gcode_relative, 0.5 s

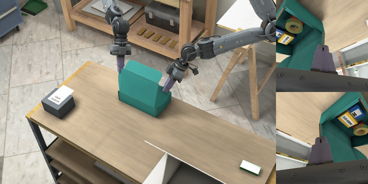R 368 -128 183, 49 28 -82, -76 59 -25, 2. L 358 134 182, 51 -25 -82, 72 65 25, 2. Base. Camera 1332 778 1380, -53 -45 -72, -59 80 -6

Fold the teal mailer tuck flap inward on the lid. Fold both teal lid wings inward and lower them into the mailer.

T1 G91 G1 X13.0 Y10.7 Z-2.4 A6.2 B1.3 C-18.9 S0.4
T2 G91 G1 X14.2 Y-9.4 Z-2.1 A-6.3 B0.7 C18.7 S0.0
